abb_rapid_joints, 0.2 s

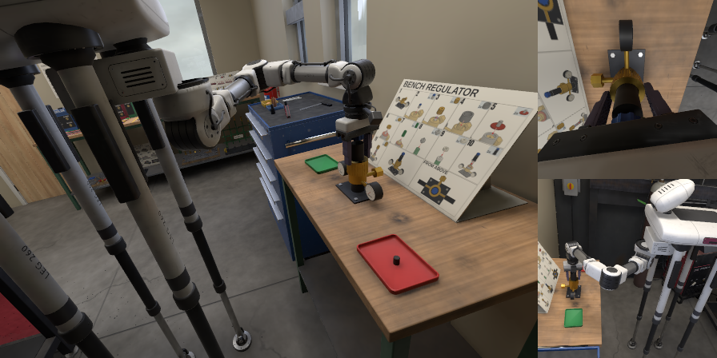R joints -56 100 89 119 -100 -86 -164, 660 -29 966, -1 1 -100, -98 -20 1, 57. Torso joints 664. Base. Camera 309 -633 1282, 12 88 -46, 96 -22 -17
MoveAbsJ [-56.0,100.4,89.1,119.2,-99.8,-86.3,-164.5], vmax, fine, tool0;
g_MoveTo 57.5;
Set_torso [664.0];
Set_base [0.0,0.0,0.0];

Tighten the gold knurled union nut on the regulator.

MoveAbsJ [-56.0,100.3,89.1,119.0,-99.8,-86.3,-164.3], vmax, fine, tool0;
g_MoveTo 47.5;
Set_base [0.2,-0.1,0.0];
